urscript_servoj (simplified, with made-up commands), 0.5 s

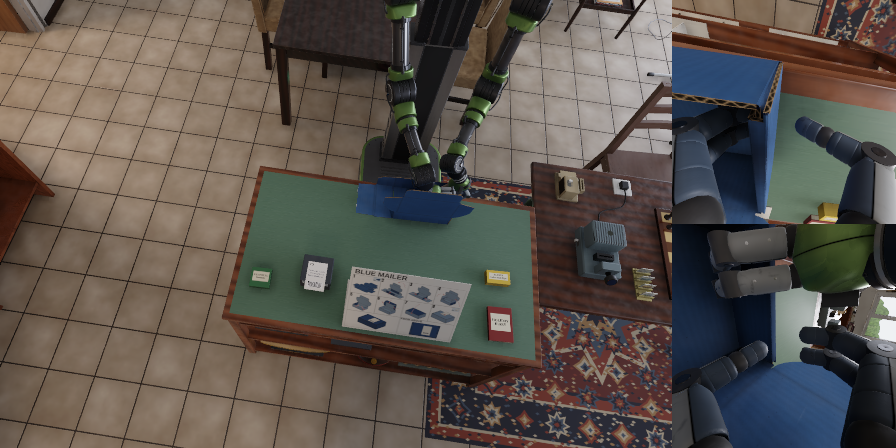R joints -21 20 59 14 -72 -79, 544 98 105, -4 82 -57, -11 56 82, 30, tips 0 -24 129, 12 22 131, -12 22 130. L joints -22 5 71 -37 -85 -58, 487 131 21, 17 -6 -98, -1 100 -6, 30, tips 0 19 129, 12 -25 130, -12 -31 135. Torso joints 789. Base. Camera 1498 -374 1797, -43 1 -90, -9 99 5
right: servoj([-0.3616, 0.3530, 1.0282, 0.2525, -1.2491, -1.3756])
right: rq_move(195)
right: set_thumb([0.000, -0.024, 0.129])
right: set_index([0.012, 0.022, 0.131])
right: set_middle([-0.012, 0.022, 0.130])
left: servoj([-0.3809, 0.0914, 1.2458, -0.6478, -1.4881, -1.0091])
left: rq_move(194)
left: set_thumb([0.000, 0.019, 0.129])
left: set_index([0.012, -0.025, 0.130])
left: set_middle([-0.012, -0.031, 0.135])
set_torso([0.789])
set_base([0.000, 0.000, 0.0000])

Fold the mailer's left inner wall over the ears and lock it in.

right: servoj([-0.3625, 0.3475, 1.0367, 0.2522, -1.2520, -1.3739])
right: rq_move(196)
right: set_index([0.012, 0.023, 0.130])
left: servoj([-0.3796, 0.0858, 1.2511, -0.6488, -1.4831, -1.0172])
left: rq_move(204)
left: set_thumb([0.000, 0.021, 0.129])
left: set_index([0.012, -0.020, 0.131])
left: set_middle([-0.012, -0.021, 0.131])
set_base([0.000, 0.000, 0.0001])
